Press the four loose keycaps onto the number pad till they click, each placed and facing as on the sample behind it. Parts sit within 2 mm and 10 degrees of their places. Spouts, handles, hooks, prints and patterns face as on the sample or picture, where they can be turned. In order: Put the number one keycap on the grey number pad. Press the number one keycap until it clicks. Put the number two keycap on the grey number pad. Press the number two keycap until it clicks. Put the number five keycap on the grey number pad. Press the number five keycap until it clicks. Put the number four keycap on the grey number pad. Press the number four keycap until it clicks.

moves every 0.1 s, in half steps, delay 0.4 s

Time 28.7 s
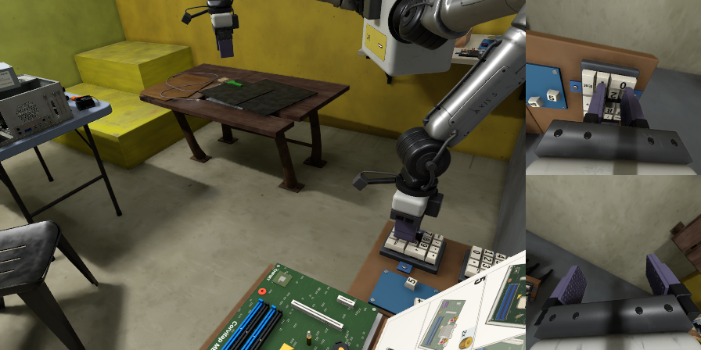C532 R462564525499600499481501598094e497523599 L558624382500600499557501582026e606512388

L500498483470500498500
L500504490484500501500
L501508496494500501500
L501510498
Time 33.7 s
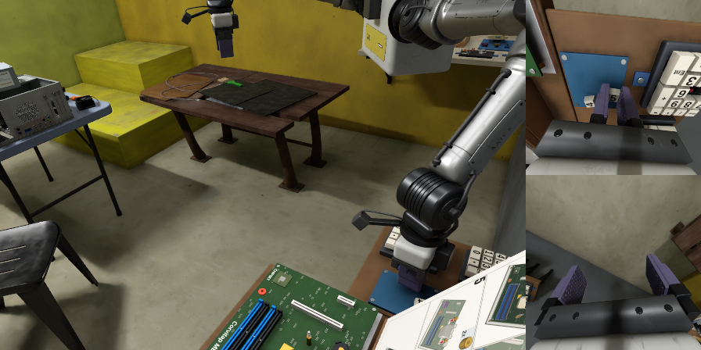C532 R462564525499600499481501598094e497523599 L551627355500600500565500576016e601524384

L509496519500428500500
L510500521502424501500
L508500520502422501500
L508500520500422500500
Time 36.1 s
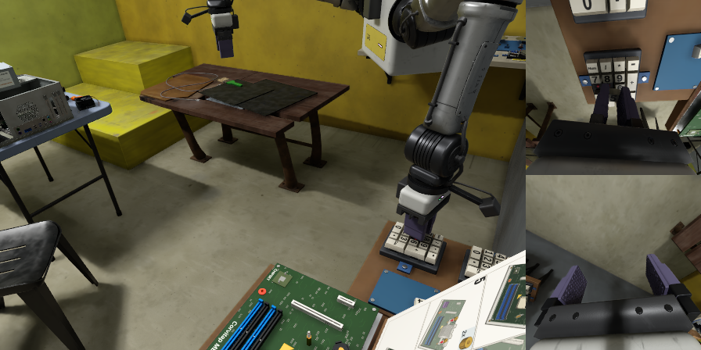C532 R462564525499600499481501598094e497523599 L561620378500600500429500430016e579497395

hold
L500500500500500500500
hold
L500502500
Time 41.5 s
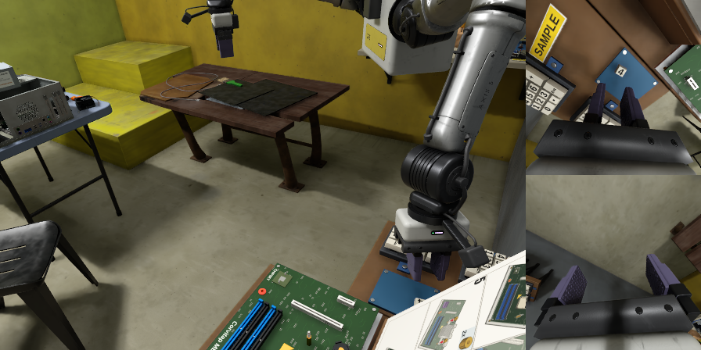C532 R462564525499600499481501598094e497523600 L553618349502599484400503508026e583505390

hold
hold
hold
L500502500
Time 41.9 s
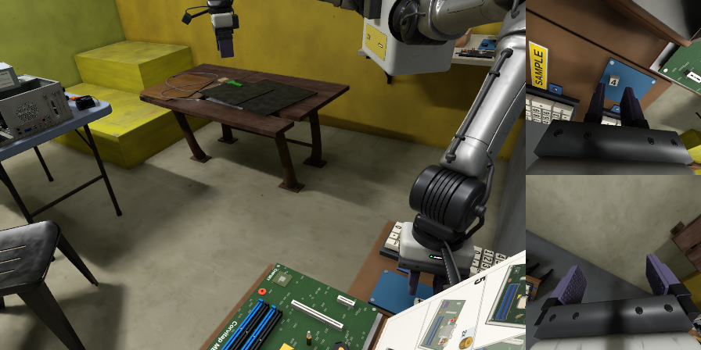C532 R462564525499600498481501598094e497523600 L551621344500600499406500535026e592517385

L500514500
L500526500
L500534500
L500534500
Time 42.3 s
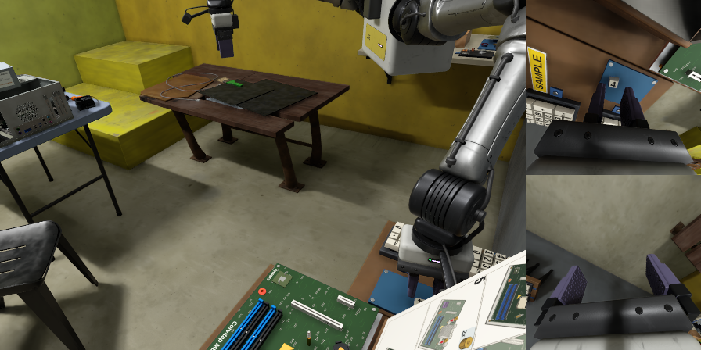C532 R462564525499600499481501598094e497523599 L551621344500600500407500537026e592518385

L500528500
L500516500
L500508500
hold
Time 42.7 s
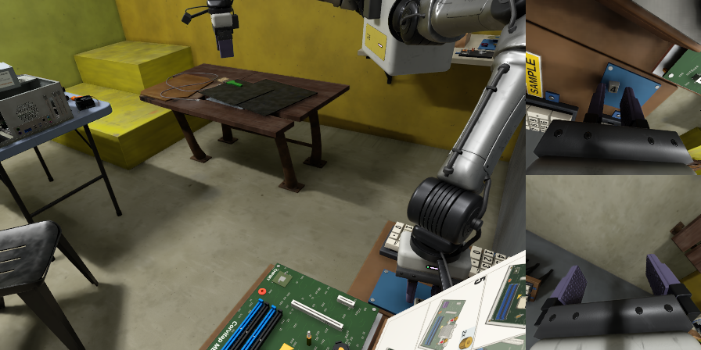C532 R462564525499600499481501598094e497523599 L551626343500600500407500537026e592521384

hold
hold
L500500500500500500488
hold
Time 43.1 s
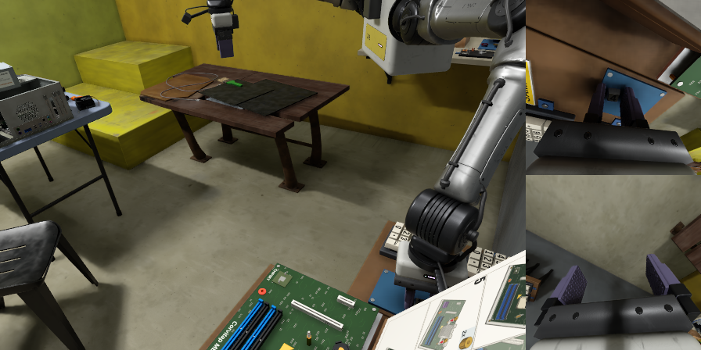C532 R462564525499600499481501598094e497523599 L551630344500600500407500537026e591525384

hold
hold
hold
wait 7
L500490500500500500497
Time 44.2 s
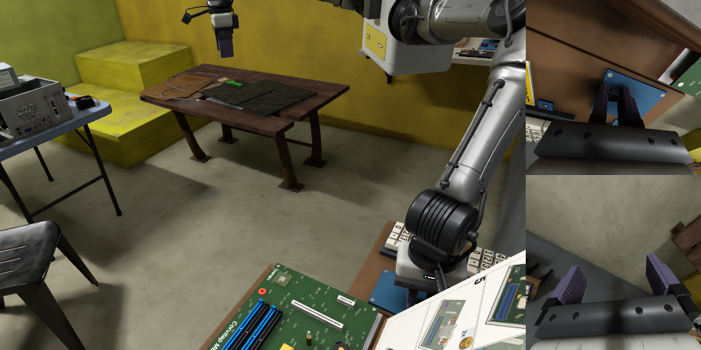C532 R462564525499600499481501598094e497523599 L551630344500600500407500537017e591525384

L500478500
L502464504500494500500
L505456513500488500500
L511462530500472500500
L516476548503454500500
L523490565503436500500e481442521
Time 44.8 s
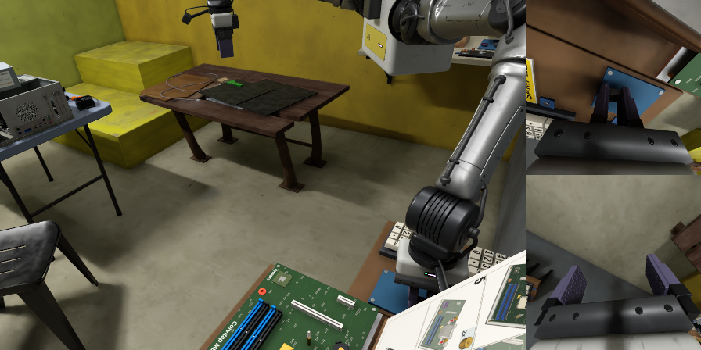C532 R462564525499600499481501598094e497523599 L551628344500600499407500537016e591523384

L527498577500424500500
L529500584500418500500
L530500587500416500500
L531500585500416500500
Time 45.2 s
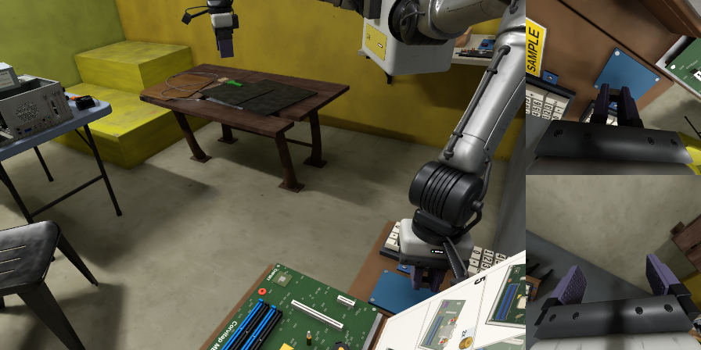C532 R462564525499600499481501598094e497523599 L553621349500600500402500518016e592513387

L529502581500420500500e461466524
L523506568502432501500e471482517
L518510551502448501500e474494509
L511512532501468498500e481502503
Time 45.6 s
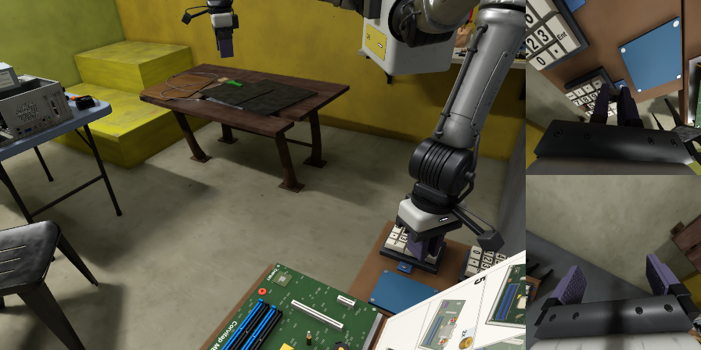C532 R462564525499600499481501598094e497523599 L559620366500600500408500461016e584500392

L504510515501484498500e491504499
L501506506
hold
hold
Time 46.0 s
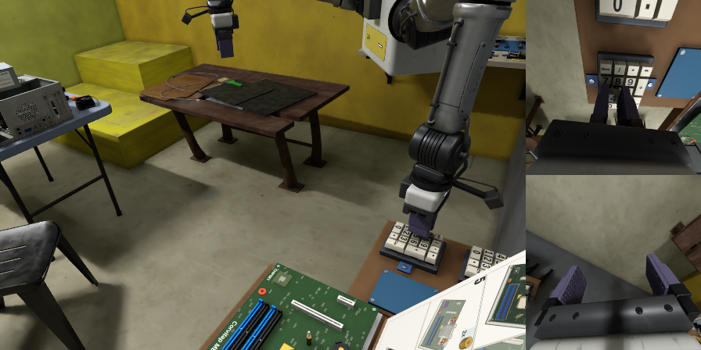C532 R462564525499600499481501598094e497523599 L564621381500600500438500422016e576496396

hold
L501506498
L501510498
L500510500
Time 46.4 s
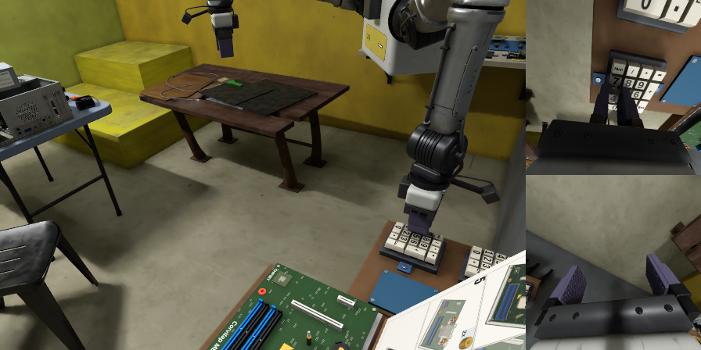C532 R462564525499600499481501598094e497523599 L564623383501600500443501418016e575496396

L500506500
hold
hold
hold
L499500502499500502510
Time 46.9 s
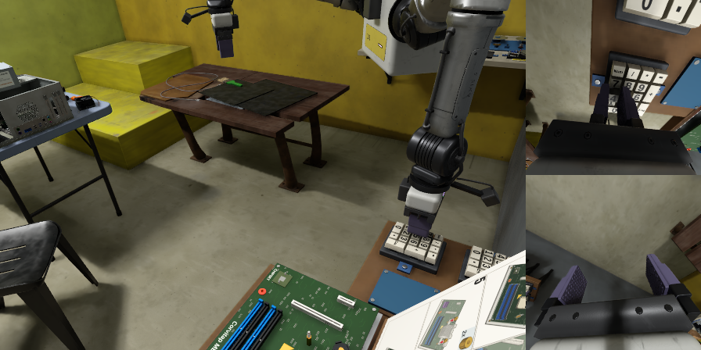C532 R462564525499600499481501598094e497523599 L564624383501600500443501418016e574498396

hold
L500502500
hold
hold
hold
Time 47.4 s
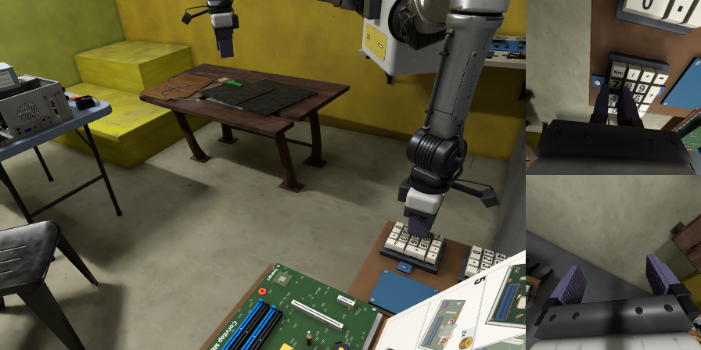C532 R462564525499600499481501598094e497523599 L564625383500600500443500418016e574498395

hold
hold
L498496499498500499500
L501490496493500500500
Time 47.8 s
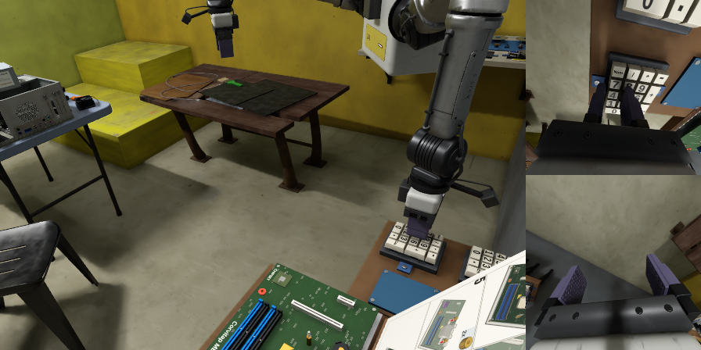C532 R462564525499600499481501598094e497523599 L564625383500600500443500418026e574498395

L502486487481500499500
L502484480471500497500
L500488476463500496500
L500492476461500497500
L503498482470500498500
L501504491484500499500
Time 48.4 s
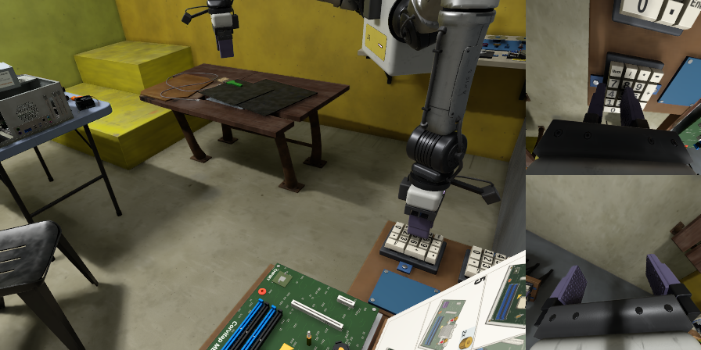C532 R462564525499600499481501598094e497523599 L565623382500600493443495418026e567496398

L503508495494500498500
L500510497
L500510500
L500514500
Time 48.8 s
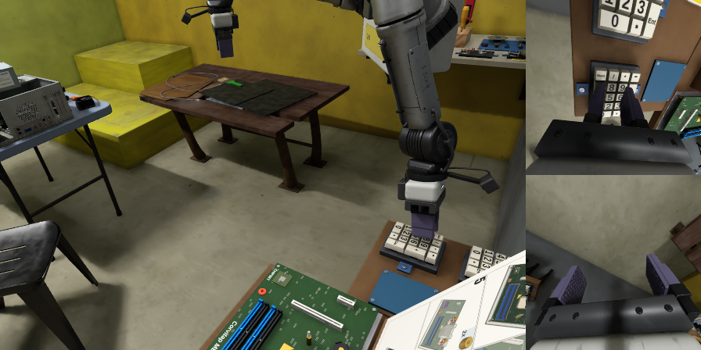C532 R462564525499600499481501598094e497523599 L565621377503595469443476422026e540501409

L500514500
hold
hold
L501498498497500500540
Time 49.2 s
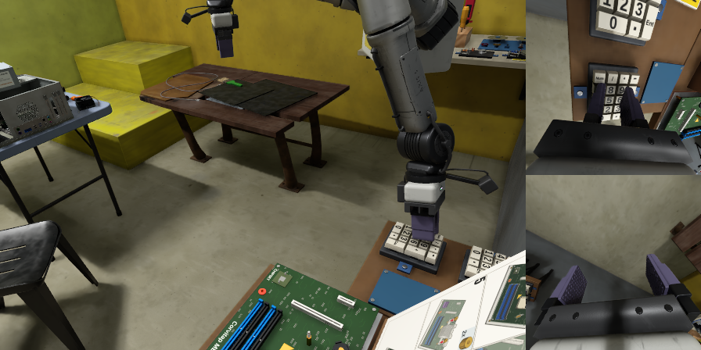C532 R462564525499600499481501598094e497523599 L565622377504594466443474422026e537504410

L501482498497500500540
L502454501497500500540
L501430506500500500540
L504428512500500500539
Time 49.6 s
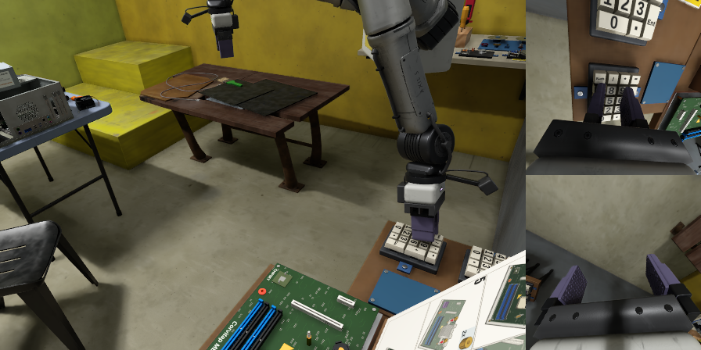C532 R462564525499600498481501598094e497523599 L565623377504594467442475422026e537504410

L506438516e537432528
L508444520e561430518
L506456519e576438507
L506478512
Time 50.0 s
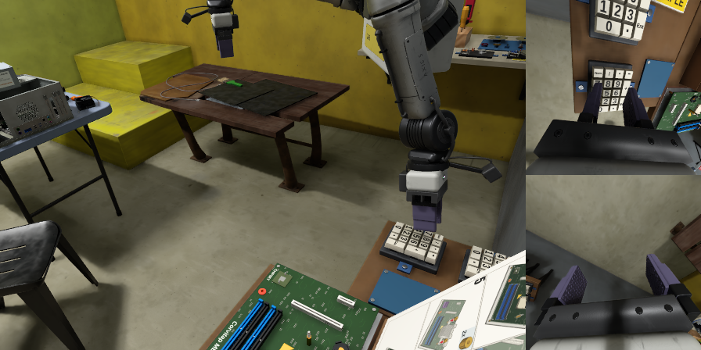C532 R462564525499600499481501598094e497523599 L565614377503594466442474422040e540495414

hold
L499500502
hold
hold
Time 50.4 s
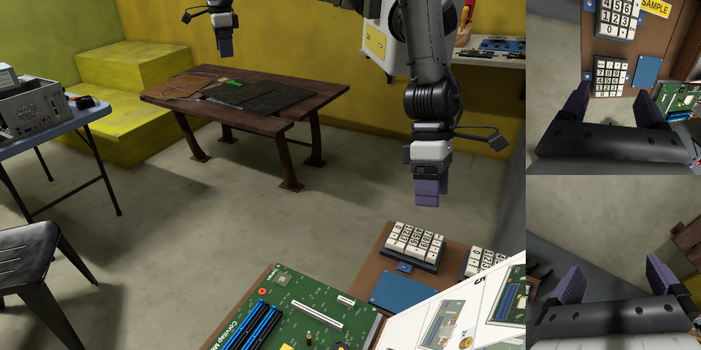C532 R462564525499600499481501598094e497523600 L566602381503594466443474422070e552481418

hold
hold
hold
hold
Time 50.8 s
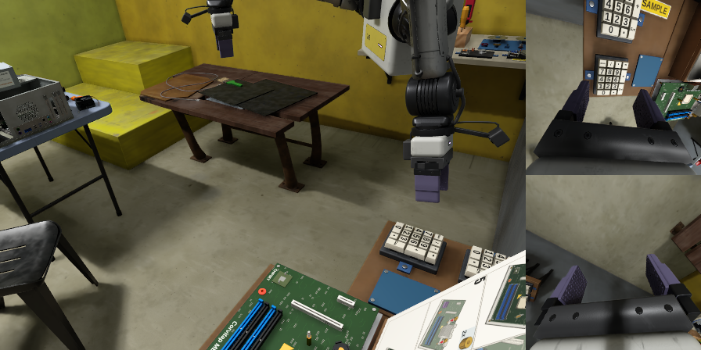C532 R462564525499600499481501598094e497523599 L566601382503594466443474422070e554480418

hold
hold
hold
hold
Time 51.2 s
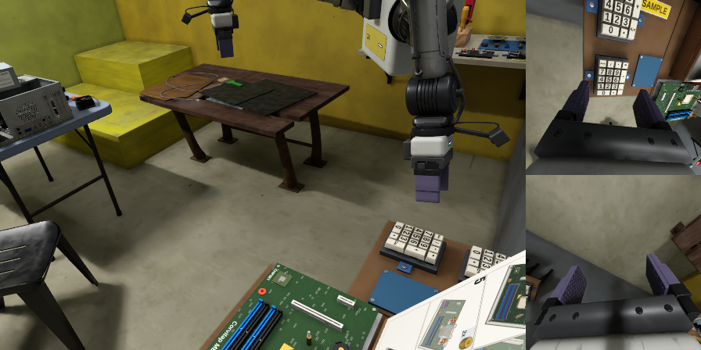C532 R462564525499600499481501598094e497523599 L566601382503594466443474422070e554480418

hold
hold
hold
hold
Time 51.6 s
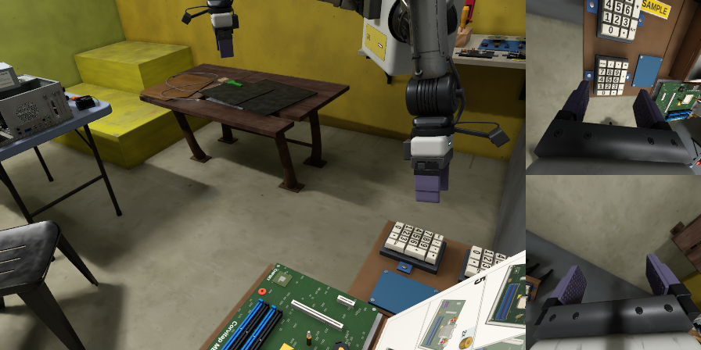C532 R462564525499600499481501598094e497523599 L566601382503594466443474422070e554480418

done
